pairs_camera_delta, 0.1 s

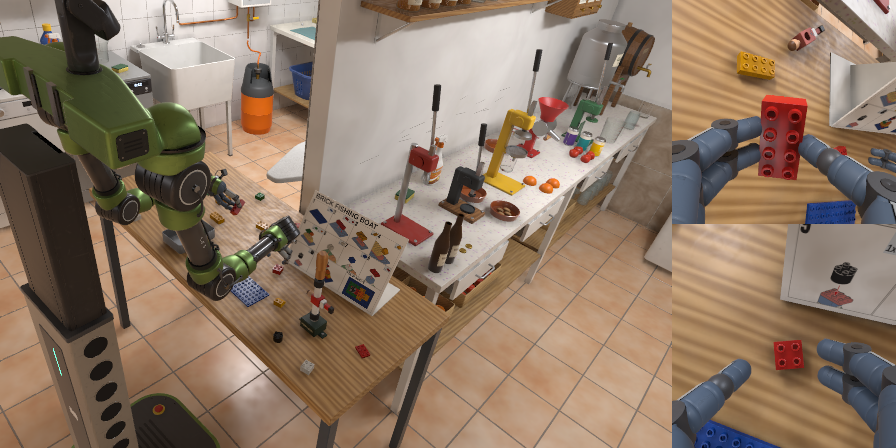R -220 119 1828, 5 53 84, 93 28 -23, 51, tips 0 -34 146, 12 33 147, -12 34 146. L -390 -72 1924, 57 62 54, 71 -4 -70, 25, tips 0 19 144, 12 -23 146, -12 -23 146. Base. Camera 1259, 12 -81 -58

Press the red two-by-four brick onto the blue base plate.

R: position x=+0 y=+0 z=+0 grip=+1 thumb thumb_x=+0 thumb_y=+0 thumb_z=+0 index index_x=+0 index_y=+0 index_z=+0 middle middle_x=+0 middle_y=+0 middle_z=+0 | L: position x=-7 y=-13 z=-4 rotation rx=+1.7 ry=+4.0 rz=-0.2 grip=-15 thumb thumb_x=+0 thumb_y=-29 thumb_z=-15 index index_x=+0 index_y=+26 index_z=-10 middle middle_x=+0 middle_y=+26 middle_z=-10 | base forward=+0 left=+0 turn_left=+0.0
